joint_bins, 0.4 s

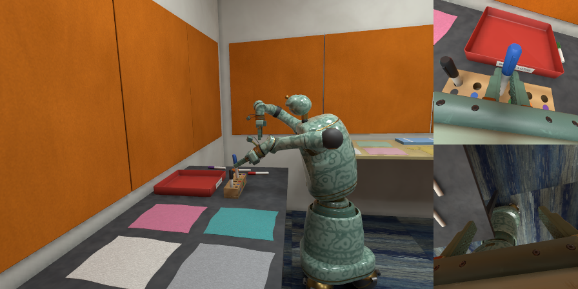R joints 145 43 -94 114 -100 120 -148, 465 -168 193, 0 0 -100, 0 -100 0, 110. L joints 66 110 -46 137 61 -40 71, 538 412 137, 86 -2 -51, -3 -100 0, 16. Torso joints 117. Base. Camera 296 1825 493, 23 -96 -17, -97 -23 -5

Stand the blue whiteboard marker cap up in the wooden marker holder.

128 128 128 128 128 128 128 255 157 134 74 110 65 177 137 1 128 128 128 128
